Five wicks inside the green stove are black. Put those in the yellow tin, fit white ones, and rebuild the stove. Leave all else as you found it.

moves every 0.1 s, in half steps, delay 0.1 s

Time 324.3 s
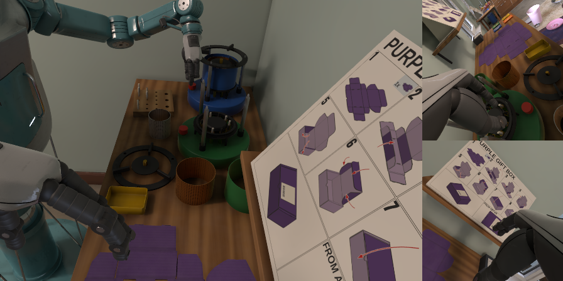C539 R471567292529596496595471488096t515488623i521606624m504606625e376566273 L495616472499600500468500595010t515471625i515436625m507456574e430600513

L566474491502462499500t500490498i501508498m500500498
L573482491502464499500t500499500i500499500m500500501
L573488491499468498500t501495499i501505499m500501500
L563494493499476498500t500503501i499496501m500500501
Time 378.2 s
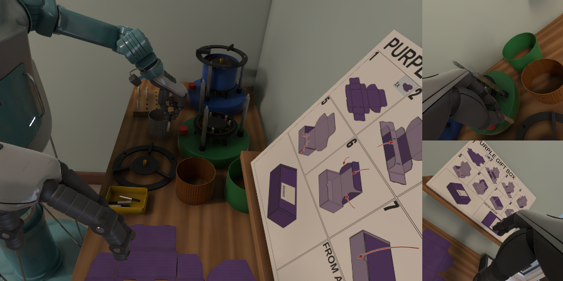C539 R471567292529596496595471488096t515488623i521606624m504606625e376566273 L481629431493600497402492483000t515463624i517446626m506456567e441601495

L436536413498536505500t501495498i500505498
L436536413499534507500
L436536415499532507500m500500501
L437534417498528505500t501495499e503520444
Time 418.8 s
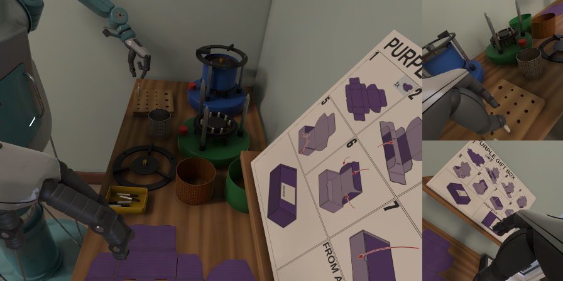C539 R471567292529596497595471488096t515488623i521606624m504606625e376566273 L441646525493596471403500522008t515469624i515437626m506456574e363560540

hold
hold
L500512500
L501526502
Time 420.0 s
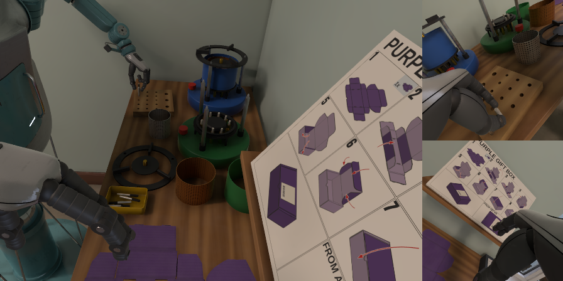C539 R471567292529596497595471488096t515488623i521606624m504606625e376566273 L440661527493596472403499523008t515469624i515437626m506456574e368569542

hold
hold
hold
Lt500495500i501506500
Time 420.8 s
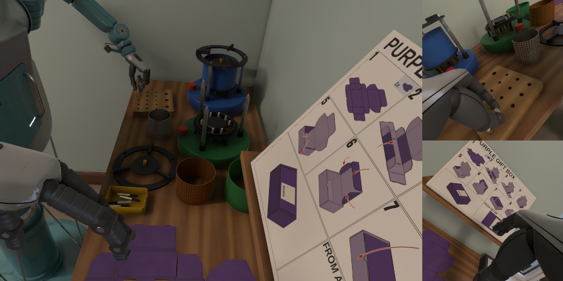C539 R471567292529596496595471488096t515488623i521606624m504606625e376566273 L440662527493596472403499523000t515465624i516443626m506456574e368569542

Lt500498500
Lt500497499i500505498m500500499
Lt501493498i501508497m500500497
L500492500t501493497i501506497
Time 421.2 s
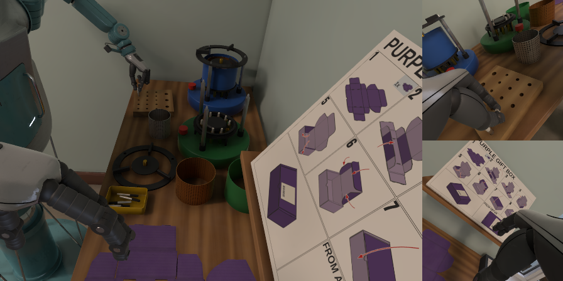C539 R471567292529596496595471488096t515488623i521606624m504606625e376566273 L440662527493596472403499523000t515464625i516446626m506456574e368569542

L500474500t501491497i501508497m500500497
L502446499m500500497
L505418496t501492498m500500497
L518402487500496500500
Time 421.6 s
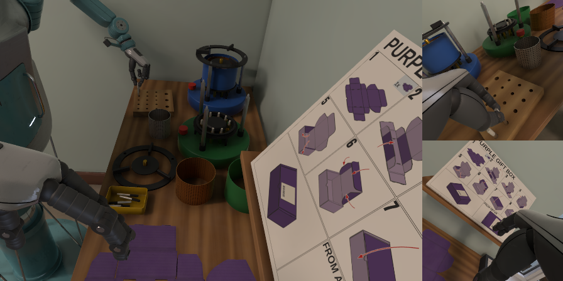C539 R471567292529596496595471488096t515488623i521606624m504606625e376566273 L441654526493596472403499523000t515463624i516446626m506456570e365566541

L536402472498490501500m500500497
L556416459498482501500
L569430448500478500500
L577438442499476498500m500499498
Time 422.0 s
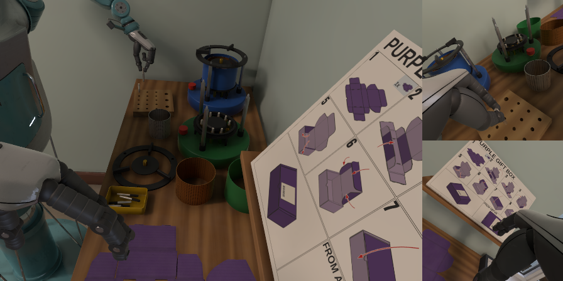C539 R471567292529596496595471488096t515488623i521606624m504606625e376566273 L449635520495596472401499514000t515463624i516446626m506456567e364556539

L581440441499474498500
L582440440499472498500
L582440438497470499500e578436473
L581442436497470499500e576452474
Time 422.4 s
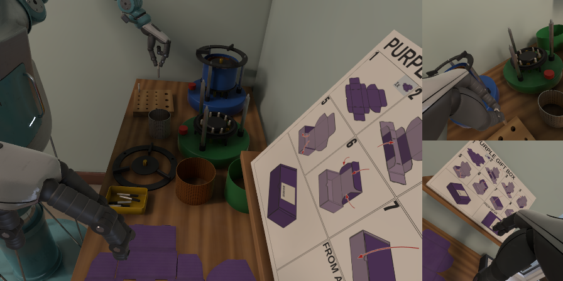C539 R471567292529596496595471488096t515488623i521606624m504606625e376566273 L466622508501596472400499495000t515463624i516446626m506455565e377545537

L581442436497468499500
L581440441498466496500
L581438443498466496500e574478470
L582440440499468498500e583454446
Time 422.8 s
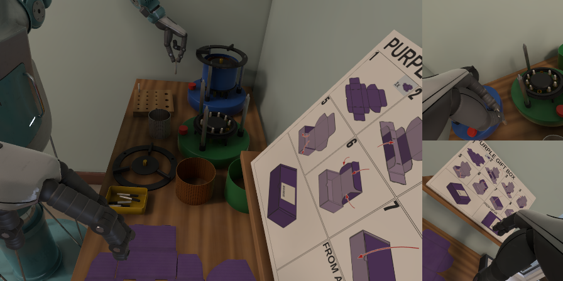C539 R471567292529596496595471488096t515488623i521606624m504606625e376566273 L483610495507596472404499473000t515463624i516446626m506455565e393538532

L583448435499470498500e587444427
L585462432499470498500e589454417
L589480430499470498500e594484421
L591496429499472498500e596516431
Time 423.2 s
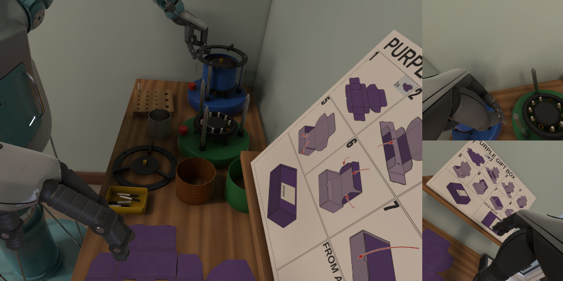C539 R471567292529596496595471488096t515488623i521606624m504606625e376566273 L501600481514596475412500452000t515463624i516446626m506455565e411528518

L592506431499474498500e595534434
L590510432499476498500e591546434
L588512433499480498500e585558432
L576512441499484498500e571570445
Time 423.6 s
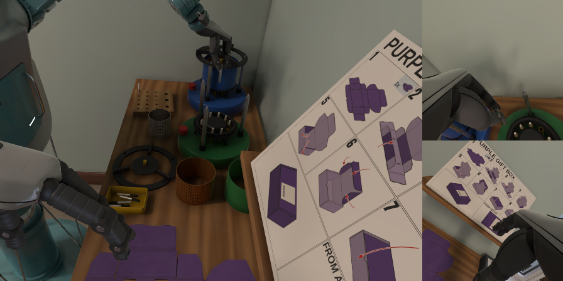C539 R471567292529596496595471488096t515488623i521606624m504606625e376566273 L518601469518596477422500438000t515463624i516446626m506455565e431534503

L555510457499490498500e549570468
L530506479499494498500e530556488
Le511526499
L503500501
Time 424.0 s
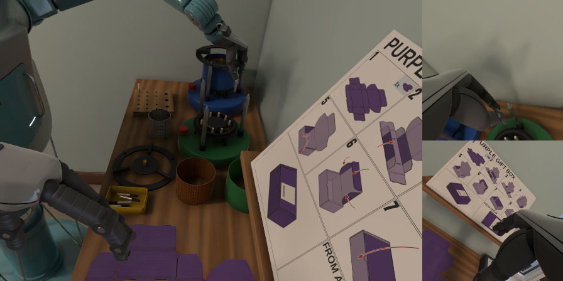C539 R471567292529596496595471488096t515488623i521606624m504606625e376566273 L530604459520596478428499431000t515463624i516446626m506455565e443548495

hold
hold
L497512495
L496526486e506518499
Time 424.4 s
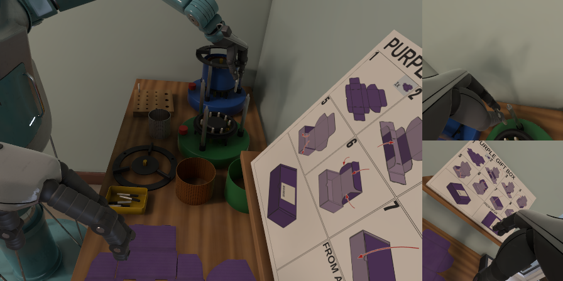C539 R471567292529596496595471488096t515488623i521606624m504606625e376566273 L531604459520595478428500431000t515463624i516446626m506455565e443548495

L494554478502500499500e513538499
L492572477e514550498
L493556485
L496522495
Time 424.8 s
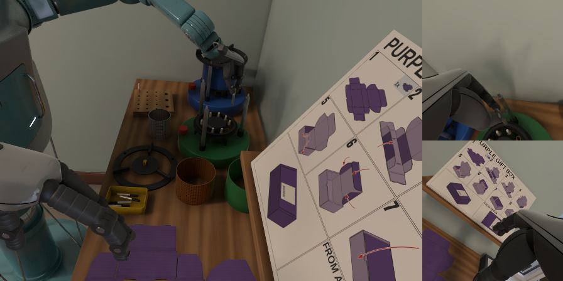C539 R471567292529596496595471488096t515488623i521606624m504606625e376566273 L529615455521596479428500431000t515463624i516446626m506455565e445555494

hold
hold
hold
L501484502
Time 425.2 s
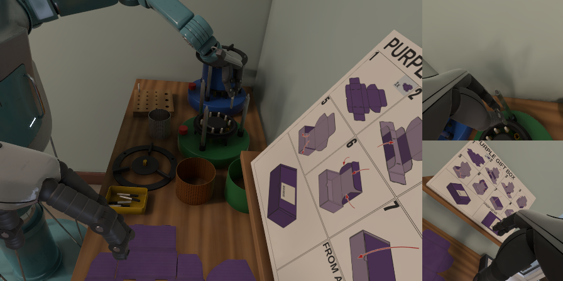C539 R471567292529596496595470488096t515488623i521606624m504606625e376566273 L529617455521596479428501431000t515463624i516446626m506455565e446557495

L501466502
L500438504
L496420511
L478424523
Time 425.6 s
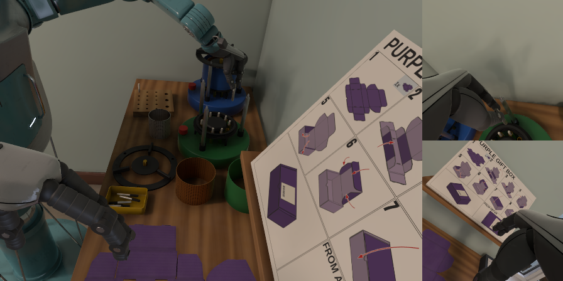C539 R471567292529596496595471488096t515488623i521606624m504606625e376567273 L529607456521595479428501431000t515463624i516446626m506455565e445553495

L456446538
L437472555
L425490566
L417500569e433494584
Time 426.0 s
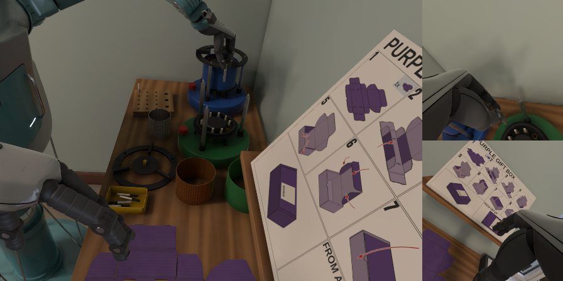C539 R471567292529596497595471488096t515488623i521606624m504606625e376567273 L519597465521595479428501431000t515463624i516446626m506455565e437547505

L415502568e430504581
L415502568
L416504570
L418502571
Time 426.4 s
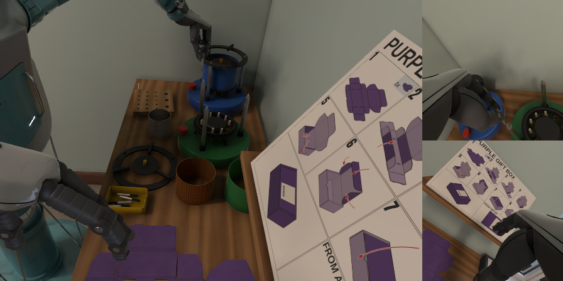C539 R471567292529596497595471488096t515488623i521606624m504606625e376566273 L501597479522595479428501431000t515463624i516446626m506455565e422548522

L417500569
L418500566
L425500561
L443502548
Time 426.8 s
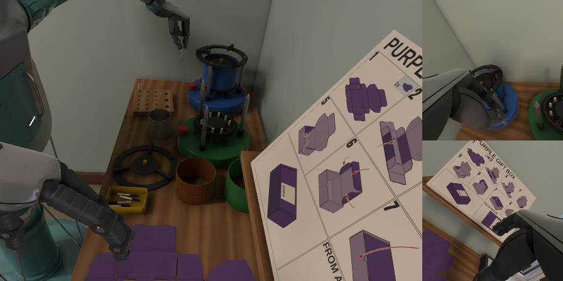C539 R471567292529596497595471488096t515488623i521606624m504606625e376566273 L484597494522595479428501431000t515463624i516446626m506455565e404559536

L464502532
L483500515
L495500504
hold
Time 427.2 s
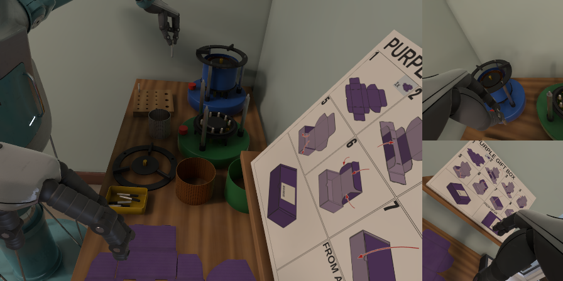C539 R471567292529596497595471488096t515488623i521606624m504606625e376566273 L477598499521595479428501431000t515463624i516446626m506455565e395568540

hold
hold
L499500503500498500500
L500500504
L499500507500498500500
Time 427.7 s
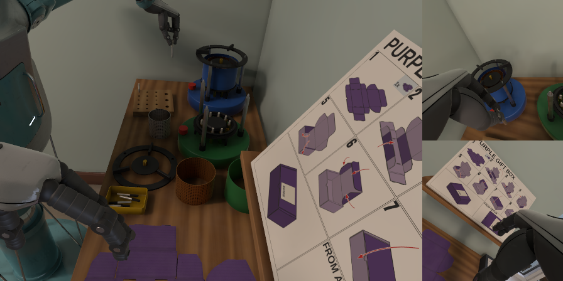C539 R471567292529596496595471488096t515488623i521606624m504606625e376566273 L477598500521596479428501431000t515463624i516446626m506455565e395568540

L498500510500496500500
L496500511
L497500512500496500500
L498502514500496500500
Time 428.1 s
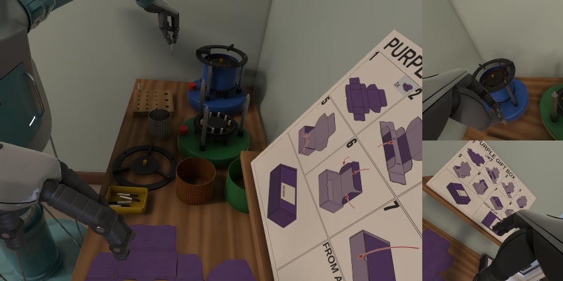C539 R471567292529596496595471488096t515488623i521606624m504606625e376566273 L476598502521595479430501429000t515463624i516446626m506455565e394569540

L498502514500494500500
L497504512500494500500
L497504512500494500500
L498504510e498508501
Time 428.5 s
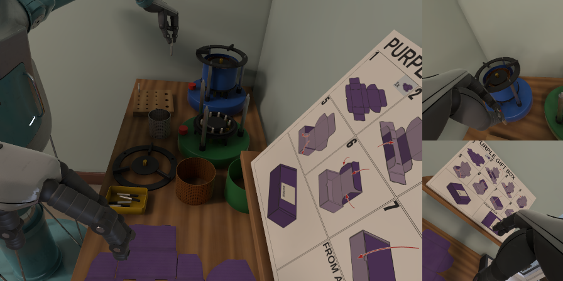C539 R471567292529596496595471488096t515488623i521606624m504606625e376566273 L476598505522595480432500426000t515463624i516446626m506455565e393570541

L501506506500496500500e498506501
L502506504e502502499
L502506499e502498499
L503506497e504494498
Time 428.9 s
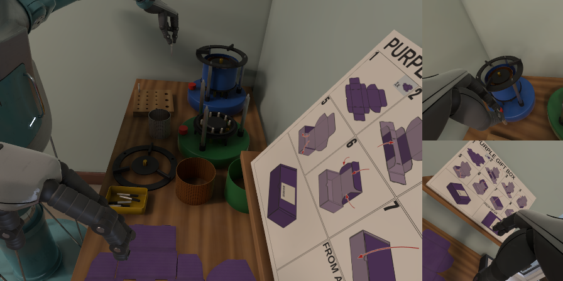C539 R471567292529596496595471488096t515488623i521606624m504606625e376566273 L476599506523595481434500425000t515463624i516446626m506455565e392572541

L504504494e506494499
L505502496e504494498
L506502493e506492499
L509502485500502500500e512482497
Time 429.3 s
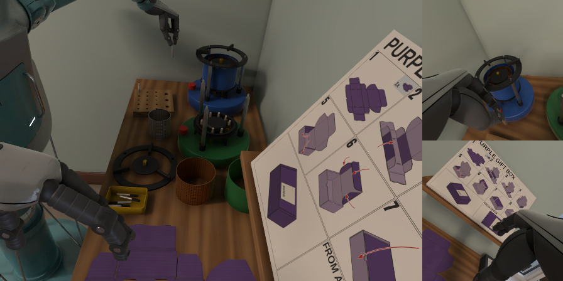C539 R471567292529596496595471488096t515488623i521606624m504606625e376566273 L477600505523595481434500425000t515463624i516446626m506455565e393570541

L512500479500504500500
L513498476500506500500
L512498479498506501500
L510494480498506501500
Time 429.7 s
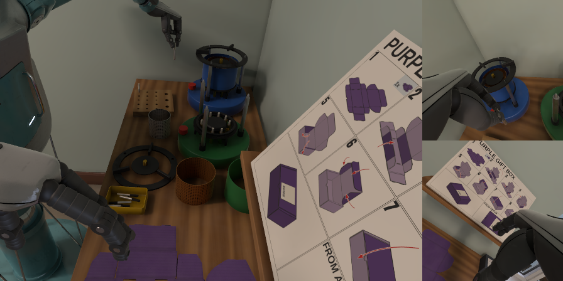C539 R471567292529596496595471488096t515488623i521606624m504606625e375566273 L479600501522596480432501426000t515463624i516446626m506455565e396566540

L509492482500504500500e507466492
L508492483500504500500
L508490488500504500500
L506496489500504500500
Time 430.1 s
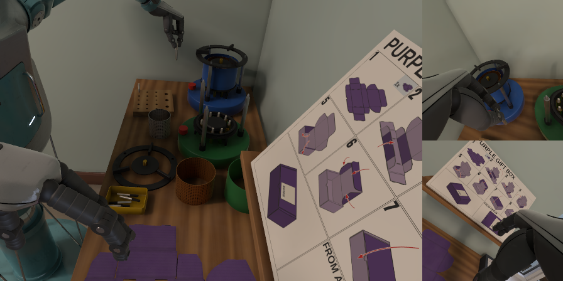C539 R471567292529596496595471488096t515488623i521606624m504606625e375566273 L481599497521595479429500429000t515463624i516446626m506455565e398561538

L505496491
L503496492500502500500
L502496495
hold
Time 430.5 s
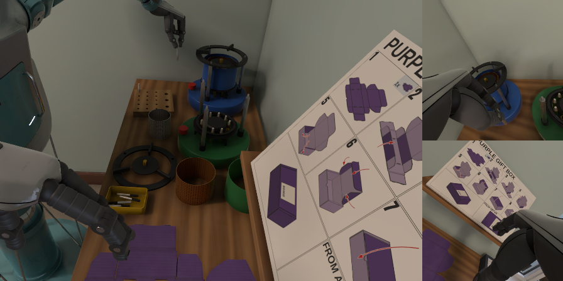C539 R471567292529596496595471488096t515488623i521606624m504606625e376566273 L482598495520596479428500430000t515463624i516446626m506455565e400558538

hold
L491512509
L479526516
L460548532
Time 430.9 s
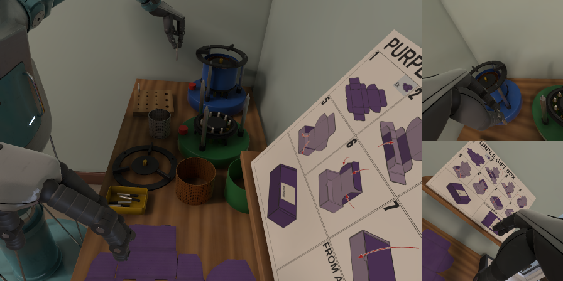C539 R471567292529596497595471488096t515488623i521606624m504606625e376566273 L481599496520596479428500431000t515463624i516446626m506455565e399559538

L445566543
L440576546t500492498
L446580540
L473578519e452566491
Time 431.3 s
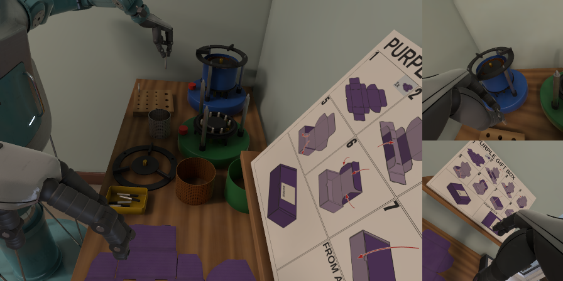C539 R471567292529596497595471488096t515488623i521606624m504606625e376566273 L470613504521595478428500431000t515463624i516446626m506455565e387582541

L506572495e492500502
L536560472
L552550460
L558532458
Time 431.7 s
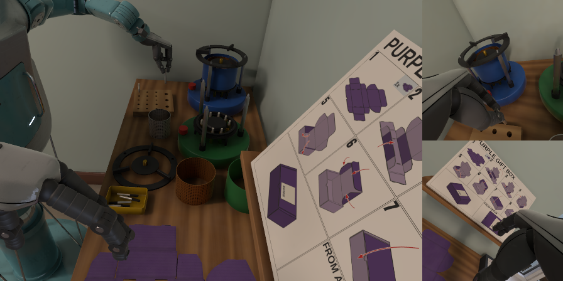C539 R471567292529596496595471488096t515488623i521606624m504606625e376566273 L472627502520596479428500431000t515463624i516445626m506455565e384585541

L554508460e603364470
L543474460
L531434466
L520402476
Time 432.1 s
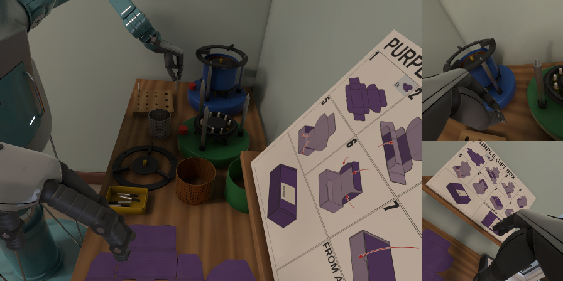C539 R471567292529596496595471488096t515488623i521606624m504606625e376566273 L482627494520596479428500431000t515463624i516445626m506455565e404559536

L512388479
L518392476
L530406471
L550428461
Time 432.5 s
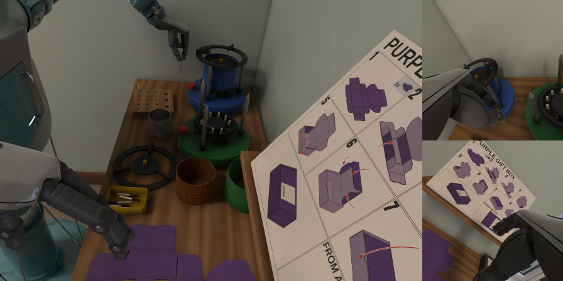C539 R471567292529596496595470488096t515488623i521606624m504606625e376566273 L486604489521595479428500430000t515463624i516445626m506455565e405549533

L573460449
L589486439e579464428
L593500435e586484423
L596504436e579492419
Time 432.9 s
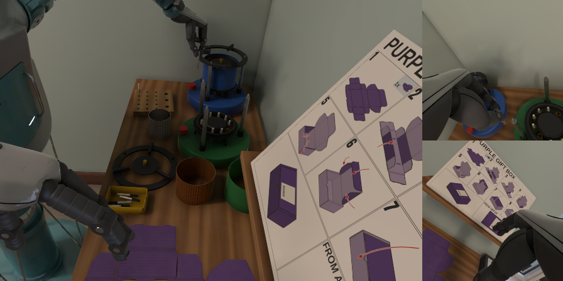C539 R471567292529596496595471488096t515488623i521606624m504606625e376566273 L502597478520596479428500431000t515463624i516445626m506455565e418537520

L596504436501500497500e579508417
L593508439e574526422
L588520446e564536429
L574528459e556554445
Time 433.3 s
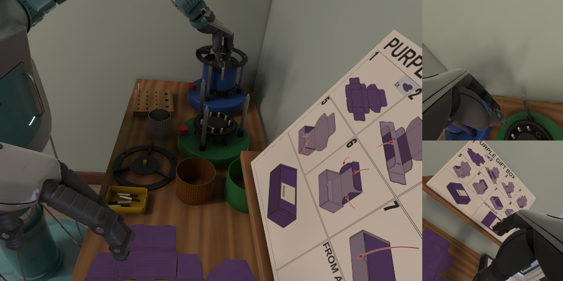C539 R471567292529596496595471488096t515488623i521606624m504606625e376566273 L522598464520596479428500431000t515463624i516445626m506455565e434538502

L551532477e538560473
L528528494e524550491
L512514501
hold
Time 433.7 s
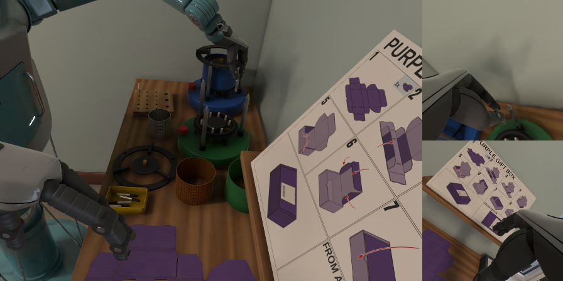C539 R471567292529596496595471488096t515488623i521606624m504606625e376566273 L531604459520596479428500431000t515463624i516445626m506455565e443549494

hold
hold
hold
hold
L493486503
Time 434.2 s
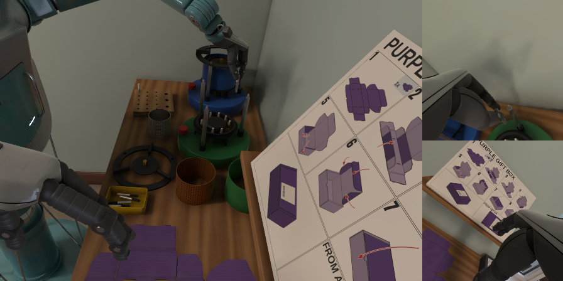C539 R471567292529596496595471488096t515488623i521606624m504606625e376566273 L531604459521596479428500431000t515463624i516445626m506455565e443550495

L484468508
L471442513
L460424518
L449416523
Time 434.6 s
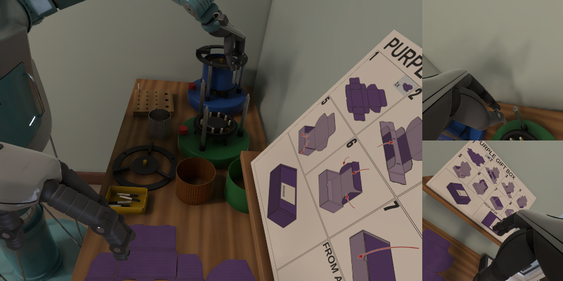C539 R471567292529596497595471488096t515488623i521606624m504606625e376566273 L527595461521595479428501431000t515463624i516445626m506455565e441546498

L438420529
L426434534499500503500
L415452539e444492565
L406476545t502492497i501508498
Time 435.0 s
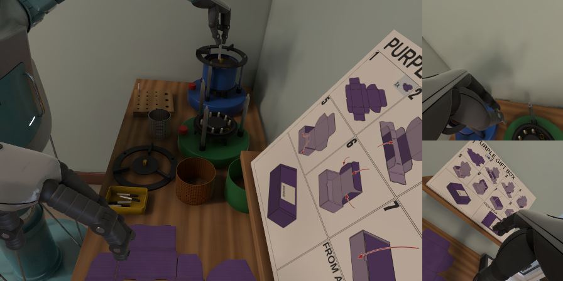C539 R471567292529596497595471488096t515488623i521606624m504606625e376566273 L513580468521595479428500430000t515463624i516445626m506455565e431538508

L404492549
L401500548
L401500548
L401500548
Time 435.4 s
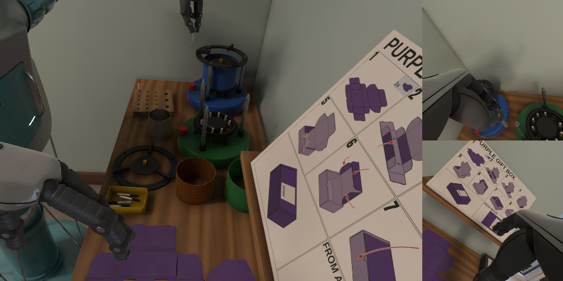C539 R471567292529596497595471488096t515488623i521606624m504606625e375566273 L495577477521595479428500431000t515462624i516445626m506455565e417541523

L401502548
L401502548
L402502550
L405502546
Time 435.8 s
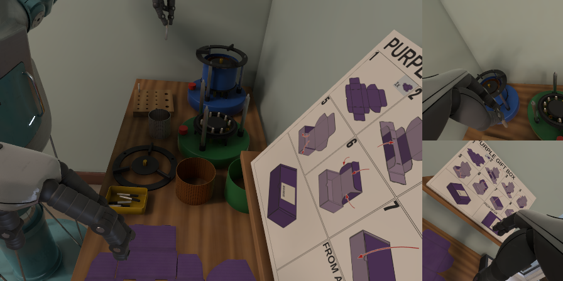C539 R471567292529596497595471488096t515488623i521606624m504606625e375566273 L471577488521595479428500431000t515462624i516445626m506455565e402552535

L410502544
L432502534
L455502523
L479500512
